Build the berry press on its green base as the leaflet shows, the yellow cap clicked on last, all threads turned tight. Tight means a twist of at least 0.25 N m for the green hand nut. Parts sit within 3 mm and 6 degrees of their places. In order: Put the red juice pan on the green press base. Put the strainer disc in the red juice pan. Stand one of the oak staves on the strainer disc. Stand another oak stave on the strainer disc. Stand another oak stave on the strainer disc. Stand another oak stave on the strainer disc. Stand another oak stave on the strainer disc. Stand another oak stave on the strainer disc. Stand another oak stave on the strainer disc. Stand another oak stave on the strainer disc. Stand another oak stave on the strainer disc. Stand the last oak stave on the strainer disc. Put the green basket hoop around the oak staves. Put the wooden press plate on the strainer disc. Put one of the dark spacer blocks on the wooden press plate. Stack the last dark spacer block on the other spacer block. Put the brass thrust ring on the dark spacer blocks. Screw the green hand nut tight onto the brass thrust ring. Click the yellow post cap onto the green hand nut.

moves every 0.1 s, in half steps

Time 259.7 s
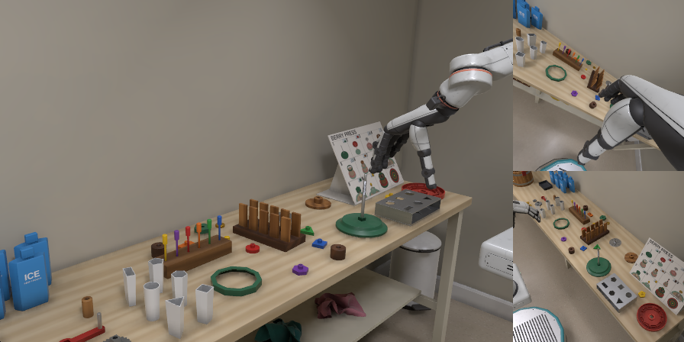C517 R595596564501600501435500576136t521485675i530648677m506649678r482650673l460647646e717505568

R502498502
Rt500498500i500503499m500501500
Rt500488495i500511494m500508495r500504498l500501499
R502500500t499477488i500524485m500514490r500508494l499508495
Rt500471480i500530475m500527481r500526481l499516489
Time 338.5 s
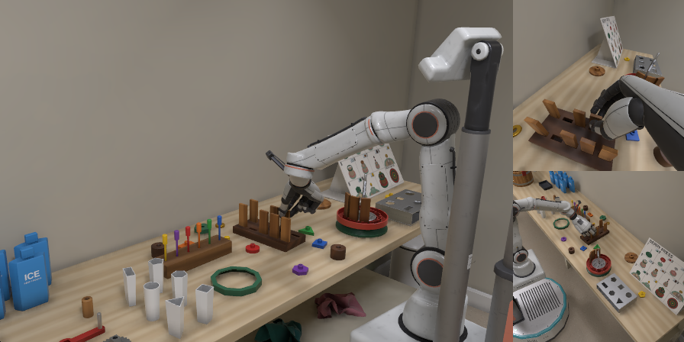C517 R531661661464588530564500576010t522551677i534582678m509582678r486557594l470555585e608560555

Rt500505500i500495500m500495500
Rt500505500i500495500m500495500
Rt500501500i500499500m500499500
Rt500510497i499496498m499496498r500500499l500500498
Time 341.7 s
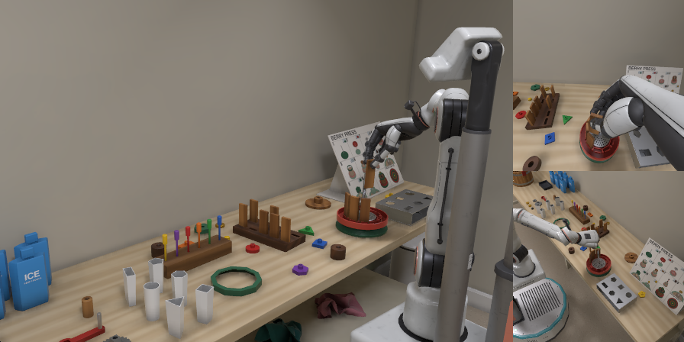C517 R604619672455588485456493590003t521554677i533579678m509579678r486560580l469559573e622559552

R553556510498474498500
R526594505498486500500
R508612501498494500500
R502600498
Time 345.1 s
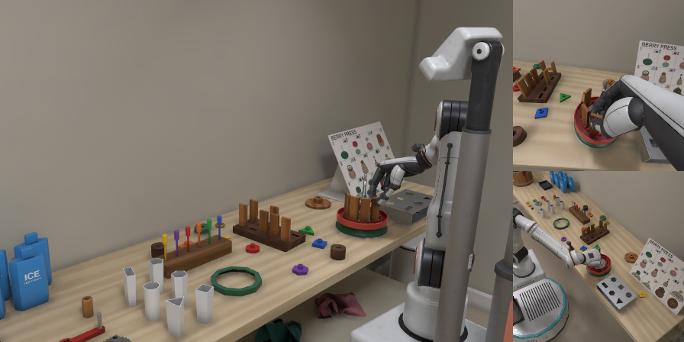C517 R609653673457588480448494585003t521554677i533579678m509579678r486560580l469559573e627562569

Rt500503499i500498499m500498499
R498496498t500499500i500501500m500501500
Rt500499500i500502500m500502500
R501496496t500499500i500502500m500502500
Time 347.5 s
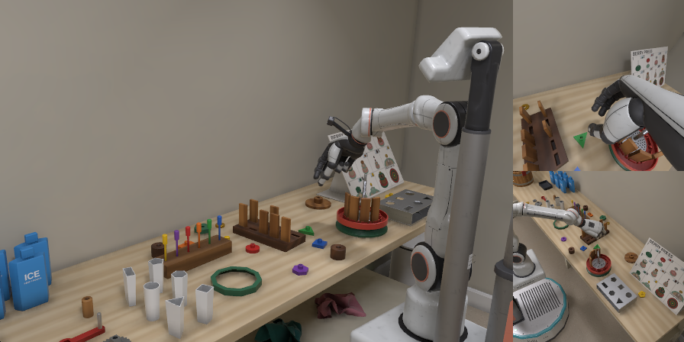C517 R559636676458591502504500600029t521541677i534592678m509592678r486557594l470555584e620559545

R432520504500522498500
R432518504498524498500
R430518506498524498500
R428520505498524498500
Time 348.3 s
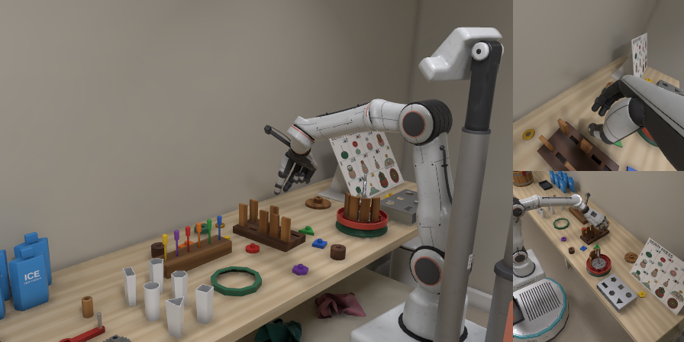C517 R526645679465593514540501591029t521541677i534592678m509592678r486557594l470555584e603562563

R403526507499532496500
R411524506498528498500
R434520504498522500500
R457512502498514500500
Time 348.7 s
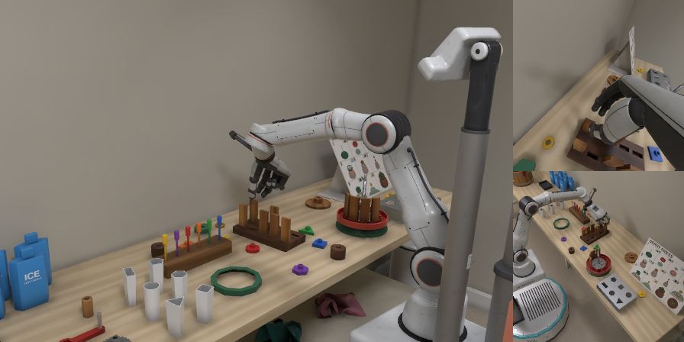C517 R505652681473594521562500578029t521541677i534592678m509592678r486557594l470555584e584571574

R481504503500506500500
R496500501
hold
hold
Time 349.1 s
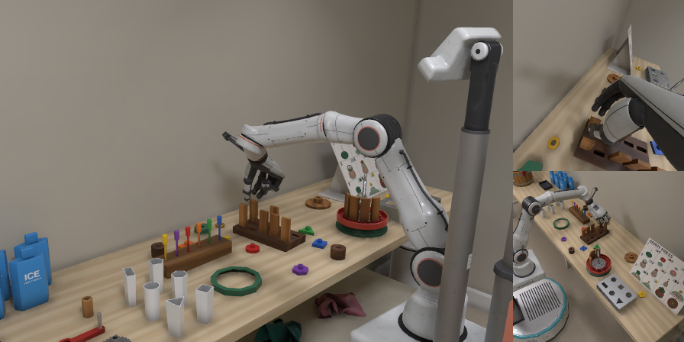C517 R502652682474594522564500576029t521541677i534592678m509592678r486557594l470555584e581574575

hold
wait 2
R504496501
R506496501
hold
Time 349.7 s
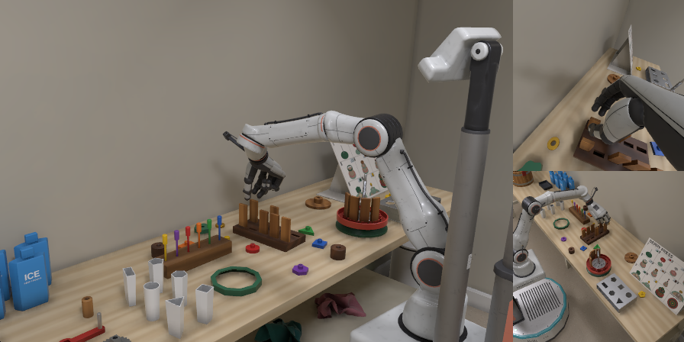C517 R503652682474594522564500577029t521541677i534592678m509592678r486557594l470555584e582573575

hold
R502502500t500501500m500499500
R507516505t500506500i500495500m500495500
R512532510
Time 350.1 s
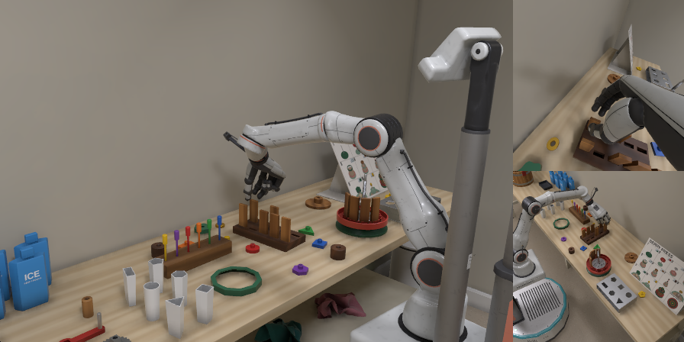C517 R503653682474594522564500577028t521542677i534591678m509591678r486557594l470555584e581574576

R511536508t500505500i500495500m500495500
R506530501t500505500i500495500m500495500
R502518498t500505500i500495500m500495500
R500508498t500505500i500495500m500495500
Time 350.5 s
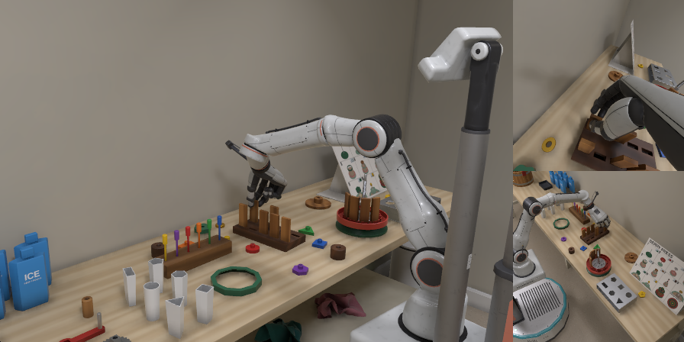C517 R504660683474594522564500577014t521549677i534584678m509584678r486557594l470555584e581574577

Rt500505500i500495500m500495500
Rt500505500i500495500m500495500
Rt500501500i500499500m500499500
Rt501510496i499496498m500496497r500500499l500500499
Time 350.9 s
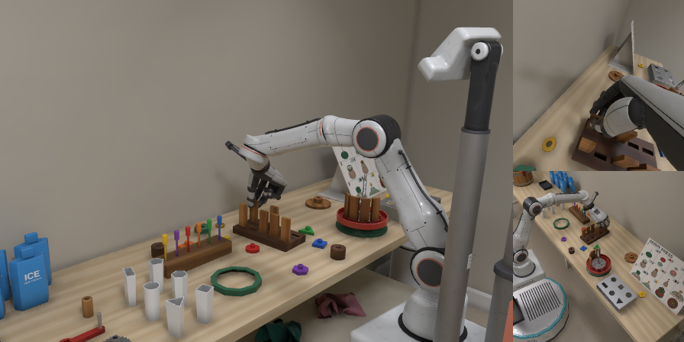C517 R504660683474594522564500577006t521552678i534580679m509579679r486557594l470555584e581574577

Rt502518493i498493497m499493496r500500496l501500496
Rt502524491i497489496m499490495
R502494500t502522492m499490495r500500496l501501496
R502476500r500500496l501501496
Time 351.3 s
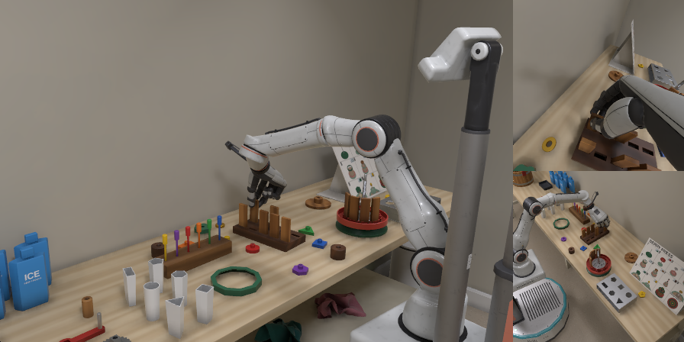C517 R504660683474594522564500577003t521554676i533579678m508579678r486557589l470556580e581574577

R504454499500502502500r500500496
R507426495r500501496l500501497
R513408494500504500500r500501496l500501497
R529402487500508500500
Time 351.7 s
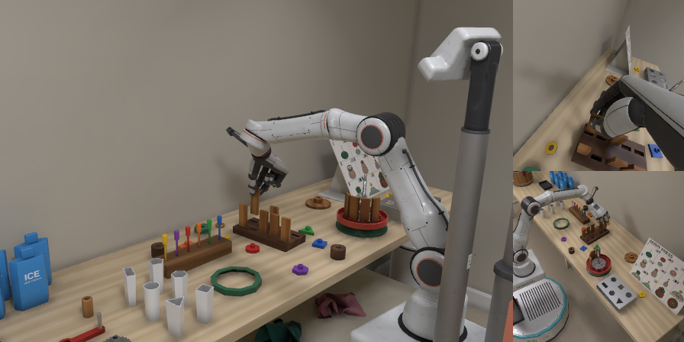C517 R505646683474594523566500575003t521554676i533579678m508579677r486558584l470557576e583572575

R546410480500514500500r499501496l500501497
R566426471500522500500
R579444466498528498500
R590460461498532498500r500502499l500501499
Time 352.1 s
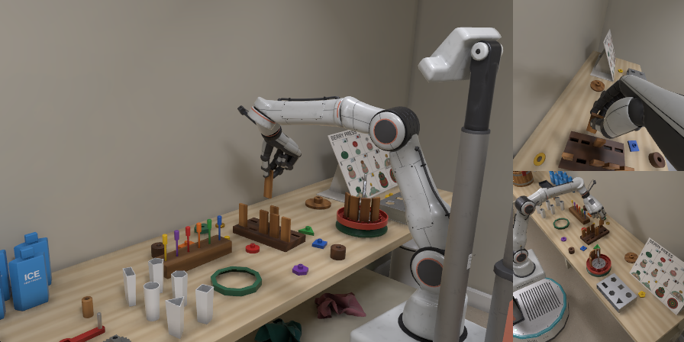C517 R518630678477594527576500565003t521554676i533579678m508579677r486558581l469558573e591567569

R595470460498534498500
R598474461498534498500
R598474463498534498500r499502499
R601474469498536498500
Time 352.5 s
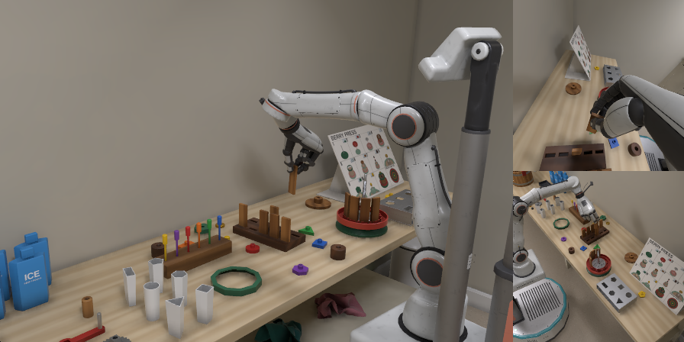C517 R539623670484594532590500544003t521554676i533579678m508579677r486560580l469559572e600563562

R600474475499536496500
R601474484499536496500
R603474492498536498500
R604472500498536498500
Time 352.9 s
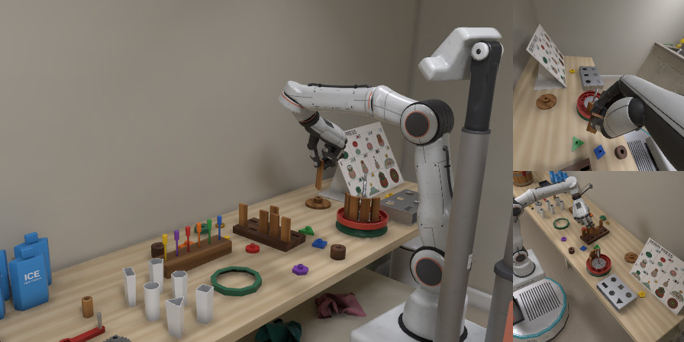C517 R561617666493594535598500520003t521554676i533579678m508579677r485561579l469559572e607561559

R604474507497536495500
R603474514499536496500
R602474522498536498500
R603478527498536498500
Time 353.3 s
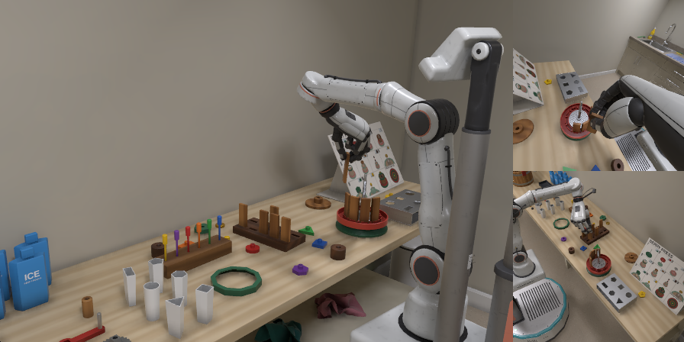C517 R583611669502594534600500495003t521554676i533579678m508579677r485561579l469559572e609561560

R602484531499536496500
R600502532501536496500
R598522534501534496500
R582552529501528496500
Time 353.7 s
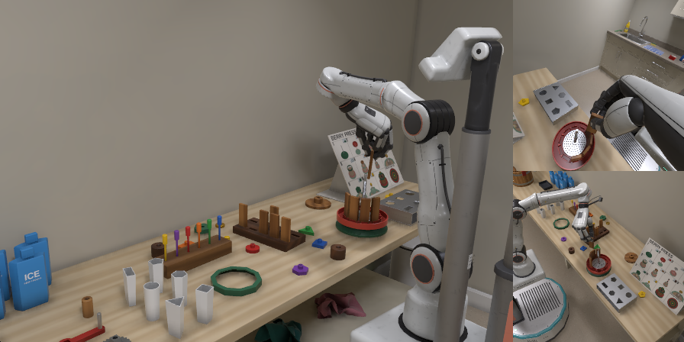C517 R604612676511594532595499470003t521554676i533579678m508579677r485561579l469559572e609562567

R563574522501522496500
R541592511500514498500
R523600506500508498500
R510602502500504498500
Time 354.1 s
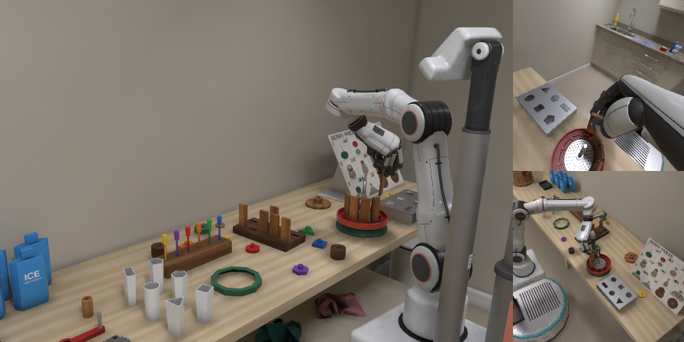C517 R614630679516594531591498459003t521554676i533579678m508579677r485561579l469559572e609564572

R502596498
R498572498
R498548498
R500522498
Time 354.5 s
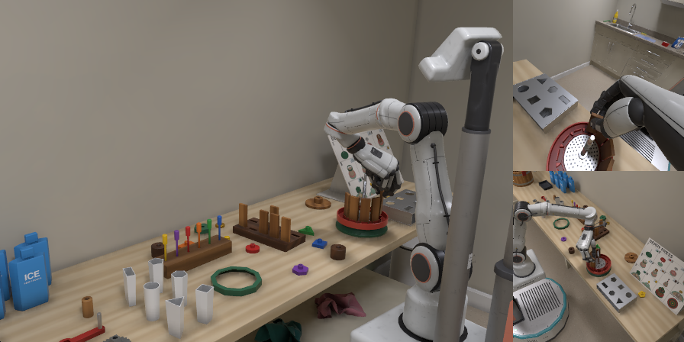C517 R614646679517594531591497458003t521554676i533579678m508579677r485561579l469559572e608565575

hold
hold
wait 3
R500500498
hold
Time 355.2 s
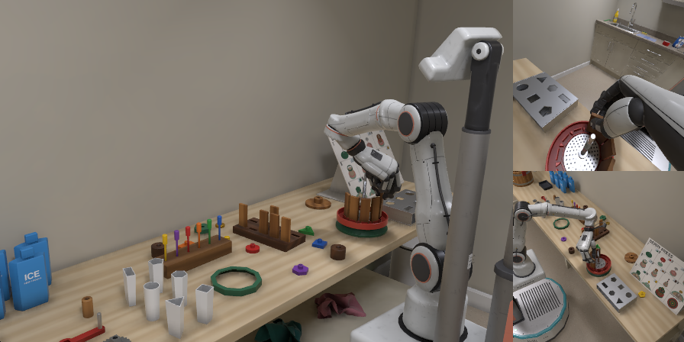C517 R614648679516594531591498458003t521554676i533579678m508579677r485561579l469559572e608565575

R498500498
hold
hold
hold
R500498500500500498500
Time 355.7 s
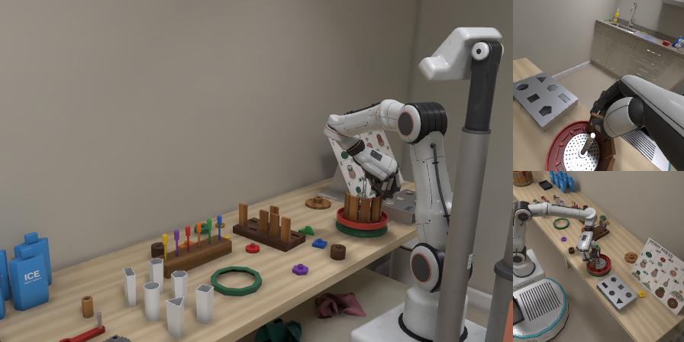C517 R614648679517594531591497458003t521554676i533579678m508579677r485561579l469559572e608565575

R497494504499498494500
R493494505499496492500
R495498503499496494500
R500502500
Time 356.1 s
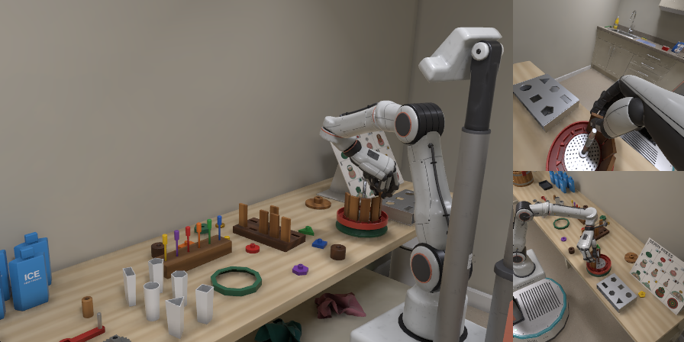C517 R613647680520593530592493461003t521554676i533579678m508579677r485561579l469559572e607565576

R502506498t501521493
R502508498
R502508498
R500508498
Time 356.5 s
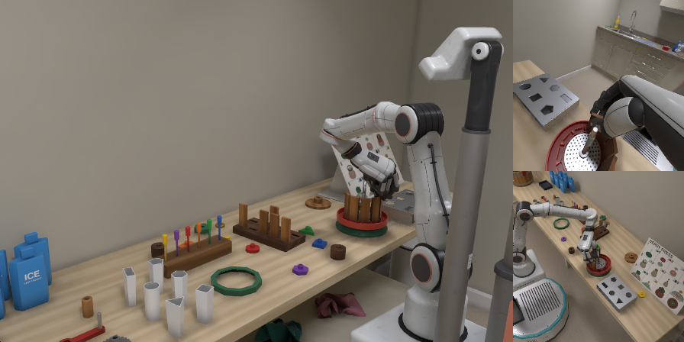C517 R614649680520593530592493461003t521555676i533579678m508579678r485561579l469559572e607566577

R500510498
R500510498
R500510498
R500508498
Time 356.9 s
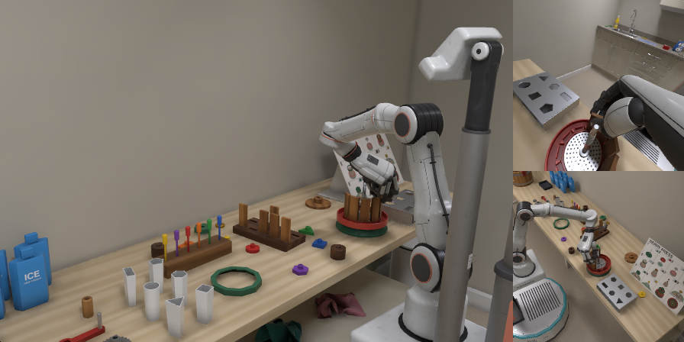C517 R613652680520593530592493461003t521555676i533579678m508579678r485561579l469559572e606566577

R500506498
hold
hold
Rt502519493m500491496
Rt501509497i499495498m500496498
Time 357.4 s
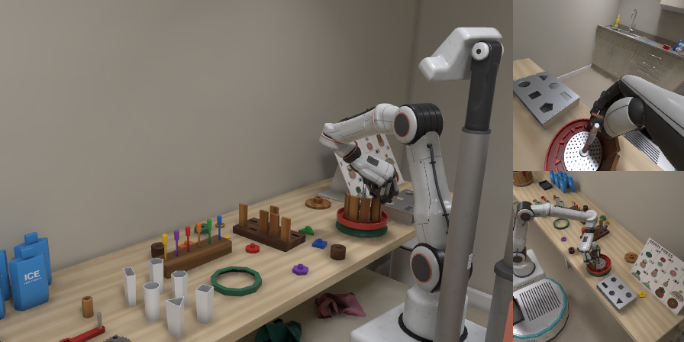C517 R613652680520593530592493461004t521554676i533579678m509579678r485561579l469559572e606566577

R500496500t500499500i500501500m499500500
R502494500m500501500
Rt500499500i500502500m500502500
R500496498t500499500i500502500m500502500
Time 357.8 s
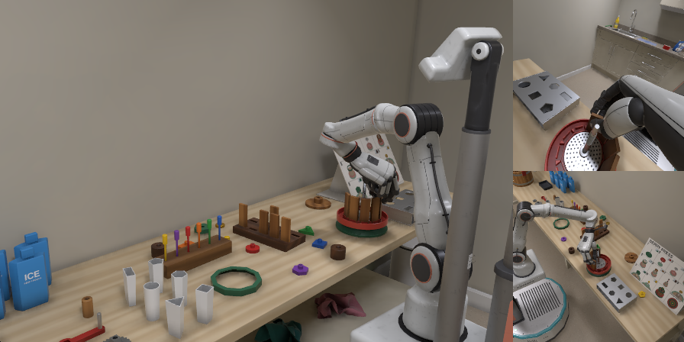C517 R614652680520593530592493461008t521552677i533582678m509582678r485561579l469559572e606566577

R500496498t500497500i500503500m500503500
R500496498t500491500i500508500m500508500r500500504l500499502
R500492498t501490500i500509500m500509500r500499506l501497507
R500476498r501495507l501498505
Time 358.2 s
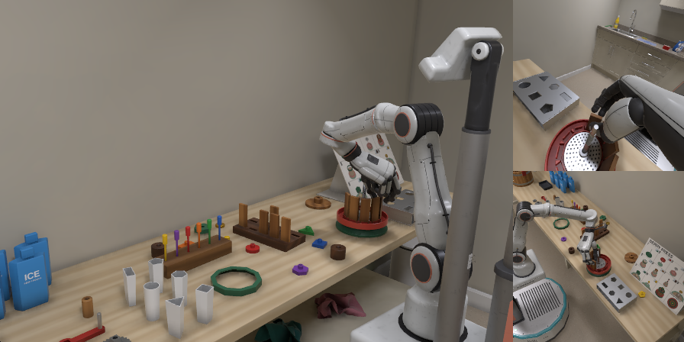C517 R613651680520593530592493461026t521543677i533590678m508590678r485560584l469557577e606566577

R500454498r500497508l501498508
R497430495500498500500t500499500r500500505
R488414490500494500500m501500500r500501505l501499505
R464422475500484502500r500500503
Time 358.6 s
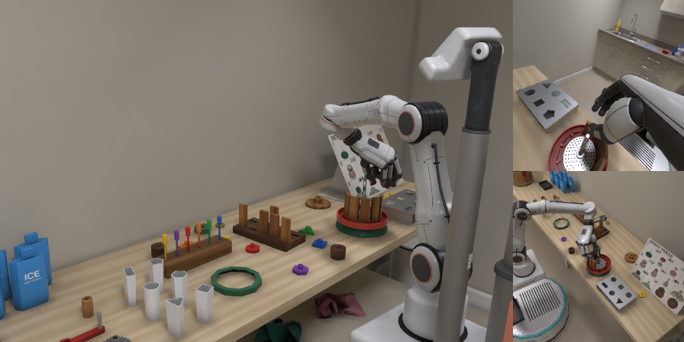C517 R611635679519593531593493464029t521541677i533592678m509591678r486558592l470556584e608564573

R440442461500474502500
R426476450500468500500r500499501
R420504447500466500500i501500500
R418522449500464502500
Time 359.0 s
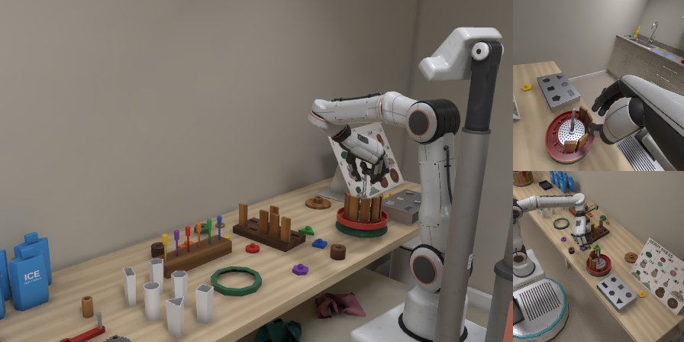C517 R594631668511593534599493487029t521541677i534592678m509591678r486557593l470555584e610561561

R415526450497464504500l500500501
R414526456497464504500
R415524466497464504500
R411526474499462504500
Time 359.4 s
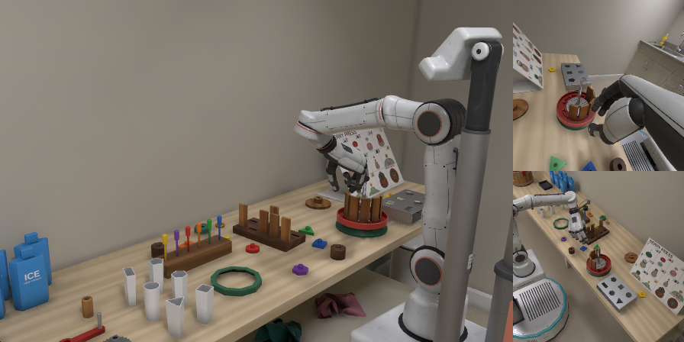C517 R575637660500594535599494514029t521541677i534592678m509591678r486557594l469555585e612560554

R411526484499462504500
R410526492497462506500
R411526500497462506500
R409524510499462504500
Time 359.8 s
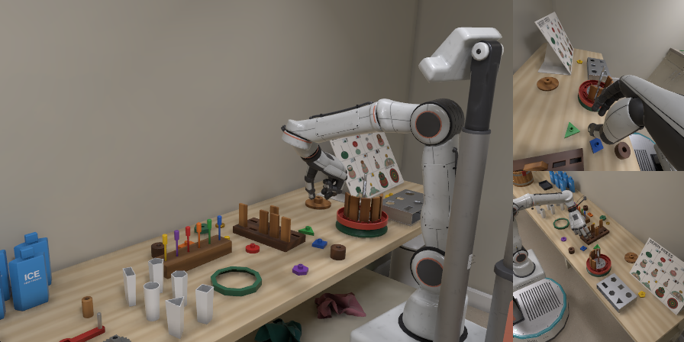C517 R555643658489594532591496541029t521541677i534592678m509591678r486557594l469555585e610560554

R407524520499464504500
R406524526499464504500
R406524528499462506500
R410522528499464506500
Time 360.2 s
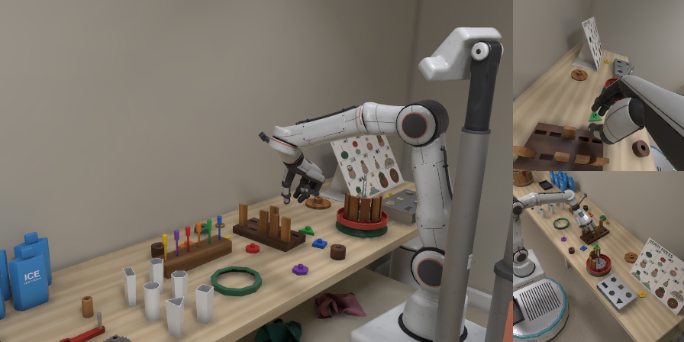C517 R536648662481594527579498561029t521541677i534592678m509591678r486557594l469555585e603561558

R418520528499466504500
R437516521501474504500
R459510515501484504500
R478504508501490504500
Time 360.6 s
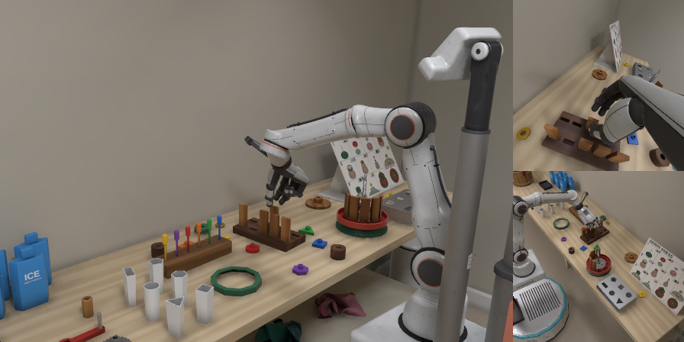C517 R521652667475594522565499576029t521541677i534592678m509591678r486557594l469555585e597563563

R495500503
hold
hold
hold
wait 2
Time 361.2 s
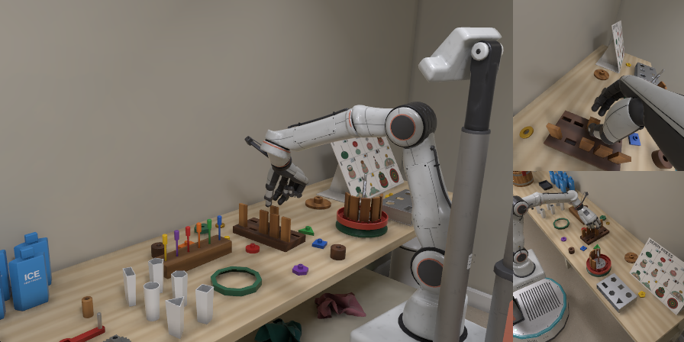C517 R520652667474594522565500576029t521541677i534592678m509591678r486557594l469555585e598563563

R504498501
hold
R502498500
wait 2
R505516505t500503500i500496500m500497500
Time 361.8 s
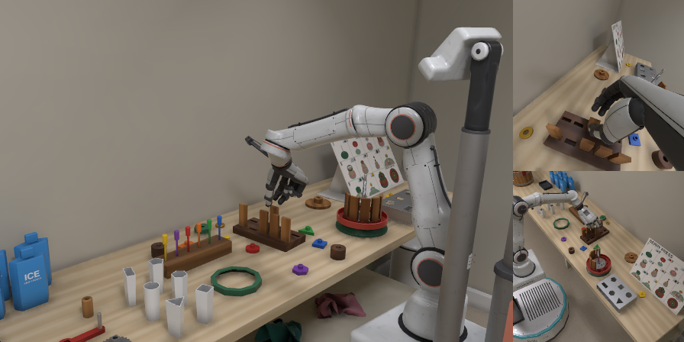C517 R520652667474594522565500576029t521541677i534592678m509591678r486557594l469555585e598563563

R510534510t500505500i500494500m500495500
R509540508t500505500i500494500m500495500
R504530503t500505500i500494500m500495500
R502518498t500505500i500494500m500495500
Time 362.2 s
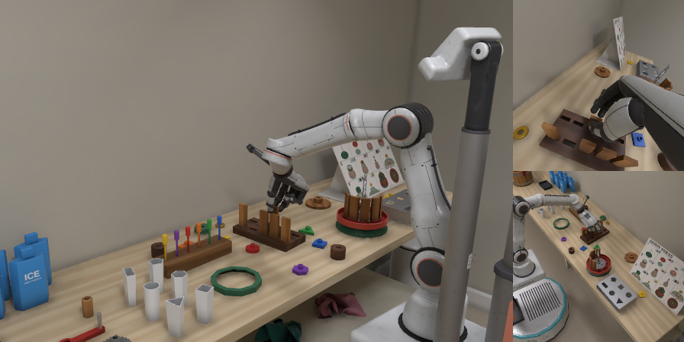C517 R522660669474594522565500576017t521547677i534585678m509586678r486557594l469555585e596564564

R502506498t500505500i500494500m500495500
Rt500505500i499494500m500494500
Rt500505500i499494500m500494500
Rt500500499i500498500m500494500
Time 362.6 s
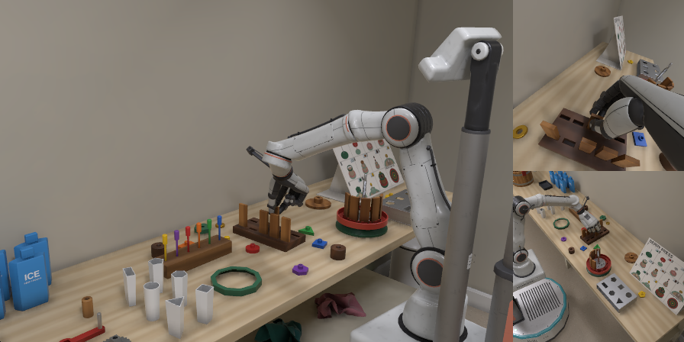C517 R522661669474594522565500576006t521551677i534578679m509579679r486557594l469555585e596564565

Rt500506498i499496498m499498498l501500499
Rt501515495i499493497m499495497r500501497l501501497
Rt502524492i498490496m499493495r500500496l501501496
R500494500t503524492i498489496m499490495r500500496l501501496
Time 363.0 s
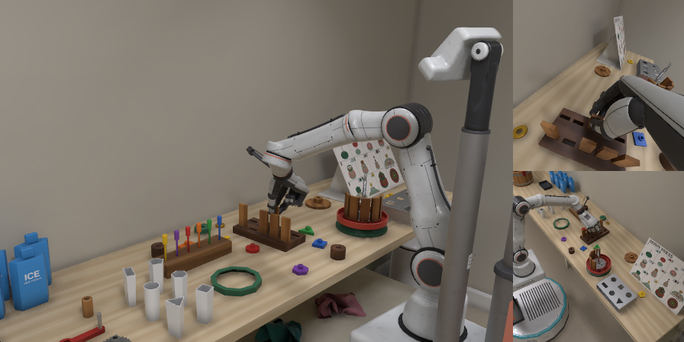C517 R522661669474594522565500576004t521552677i534577678m509578678r486558592l470556583e596564565

R502476500i497489496r500500496l501501496
R502450498r500500496l501501497
R502420498r500501496l500501497
R504402499r500501496l500500497
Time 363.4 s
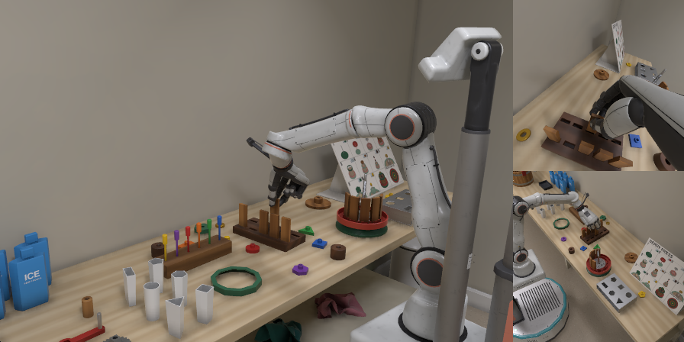C517 R522654669474594522565500576003t521553676i534577678m508578678r486557587l470557578e598563563

R512392500500502500500r500501496l500501497
R526394503500504500500
R553412510500510500500r499501497l500501497
R578434516500516500500
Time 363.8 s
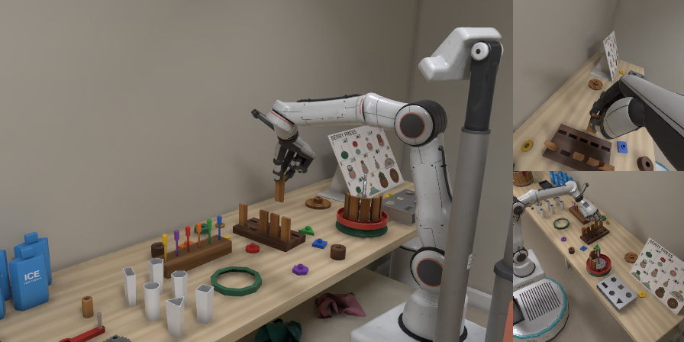C517 R527629670475594524568500574003t521553676i534577678m508578678r486559582l470559574e603561559

R596454519500520498500r499502498l500501498
R606464521500522498500
R608470521500522498500
R610470522500522498500
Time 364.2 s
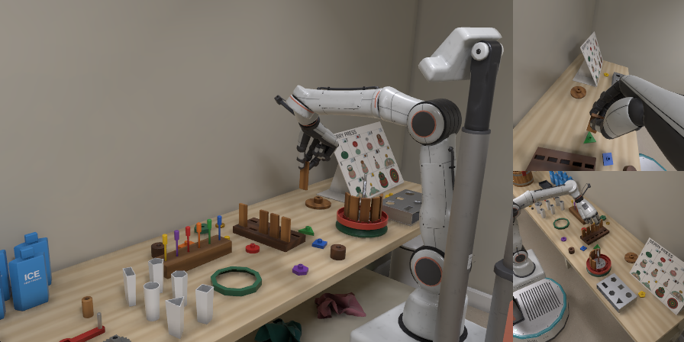C517 R546622674478594527577500564003t521553676i534577678m508578678r486560580l469560572e610560556

R608472521500524498500
R608472521500524498500
R608470521502524498500
R608470521503524496500
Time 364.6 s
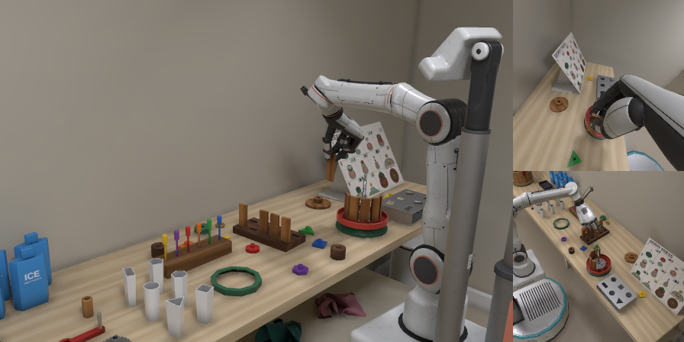C517 R572614679483594531587500549003t521553676i534577678m508578678r486560580l469560572e614559553

R608470523501522496500
R606470523500522498500
R608472521500524498500
R606474521501524496500
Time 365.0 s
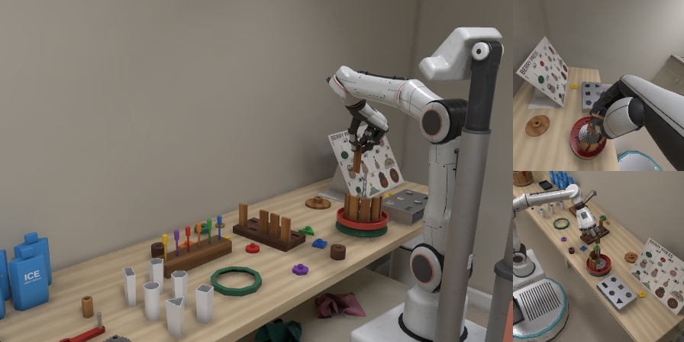C517 R592609684488594533593499536003t521553676i534577678m508578678r486560580l469560572e616559553

R604488523501522496500
R598506522503522496500
R571550515501516496500
R537590509500510498500
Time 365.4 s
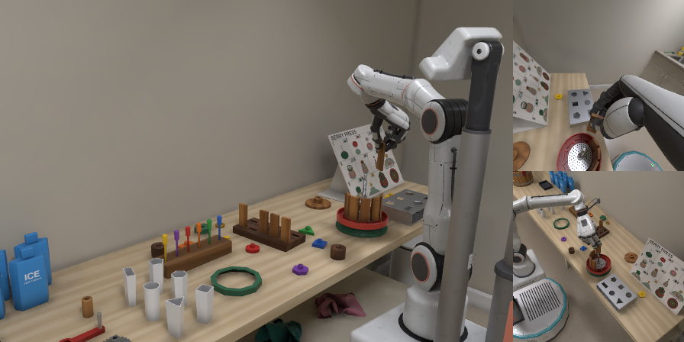C517 R614610689494594534598498521003t521553676i534577678m508578678r486560580l469560572e617559556

R513612504
R504614501
R500610498
R498600498
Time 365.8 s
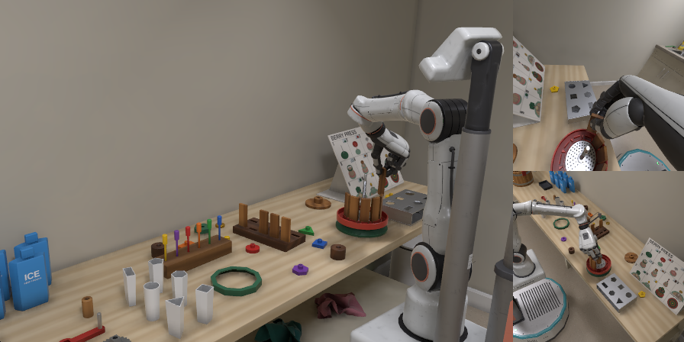C517 R616634690495594535598498519003t521553676i534577678m508578678r486560580l469560572e616560558

R498578498
R500552498
R500526498
hold
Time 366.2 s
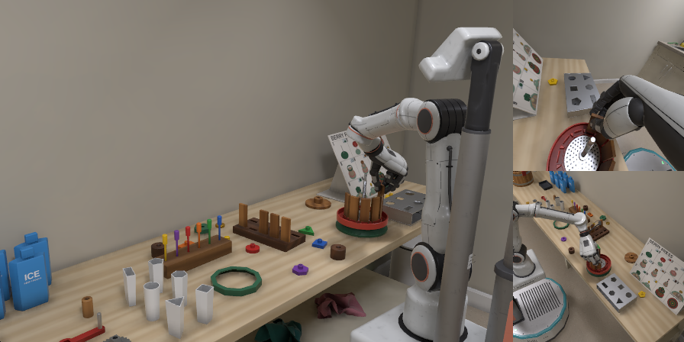C517 R616647689495594535598498519003t521553676i534577678m508578678r486560580l469560572e615560560

hold
hold
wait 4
R498500498
hold
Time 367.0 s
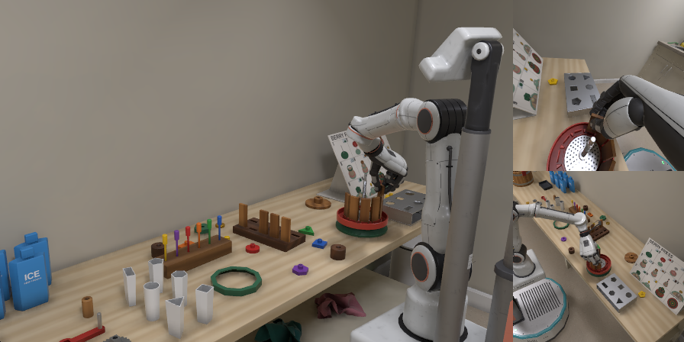C517 R616647689495594535598498519003t521553676i534577678m508578678r486560580l469560572e615560560

Rt502522492i497488495m500491496r500501499
hold
hold
R498502500
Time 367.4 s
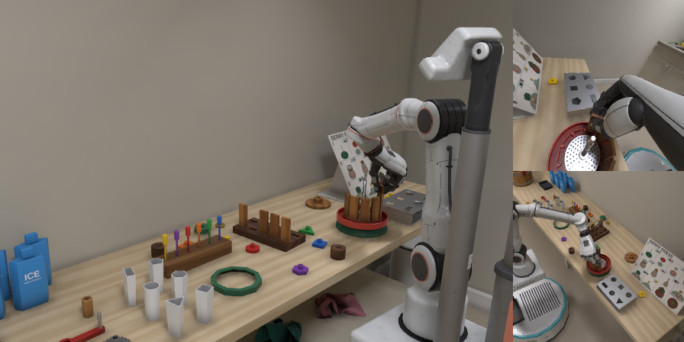C517 R616647689495594535598498519003t521553676i533577678m509578678r486561580l469560572e615560560

R496506501
R496510501
R498508500
R500508500
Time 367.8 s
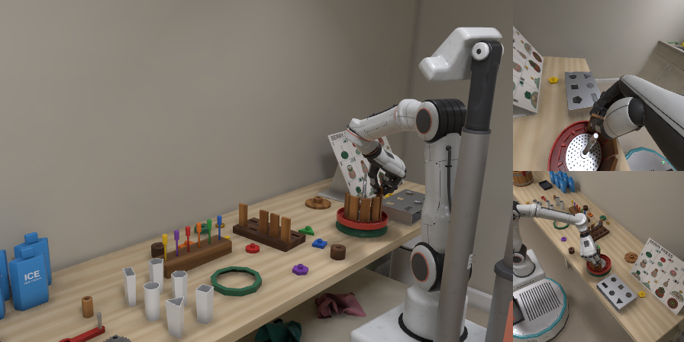C517 R615649689495594535598498519003t521553676i533577678m509578678r486561580l469560572e615560561

R502508498
R502510498
R500510498
R500512500
